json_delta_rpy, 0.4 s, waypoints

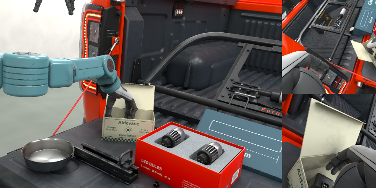R 642 -168 933, -3 6 -100, 96 28 -1, 60, tips 15 10 125, 21 84 126, 4 85 125. L 448 43 1265, 0 0 -100, -100 0 0, 96, tips 15 12 123, 21 -106 124, 4 -106 125. Camera 315 -1082 1335, 38 87 -30, 92 -37 10

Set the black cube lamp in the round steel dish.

{"right": {"position": {"x": -0.5, "y": 0.0, "z": -29.4}, "rotation": {"roll": 0.0, "pitch": -0.1, "yaw": 0.0}, "thumb": {"thumb_x": -0.5, "thumb_y": -0.1, "thumb_z": 0.0}, "index": {"index_x": 0.0, "index_y": 0.2, "index_z": 0.0}, "middle": {"middle_x": 0.0, "middle_y": 0.1, "middle_z": 0.0}}, "left": {"position": {"x": -0.2, "y": 0.1, "z": 0.2}}}
